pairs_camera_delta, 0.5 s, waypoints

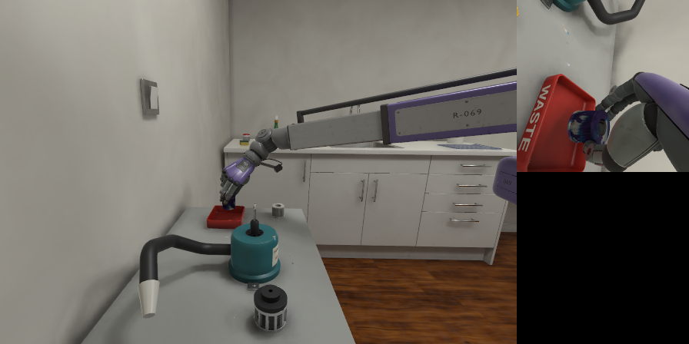R -97 83 832, -45 79 42, -44 21 -87, 38, tips 16 21 122, 24 75 123, 6 73 124, -8 29 64, -17 31 56. Base. Camera 361, 1 -97 -23

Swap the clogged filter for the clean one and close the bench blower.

position x=-9 y=+38 z=+7 grip=-14 thumb thumb_x=-1 thumb_y=+13 thumb_z=-3 index index_x=+0 index_y=-2 index_z=+0 middle middle_x=+0 middle_y=-12 middle_z=-3 ring ring_x=+0 ring_y=+0 ring_z=-1 little little_x=+1 little_y=+0 little_z=+1 | base forward=+0 left=+0 turn_left=+0.0
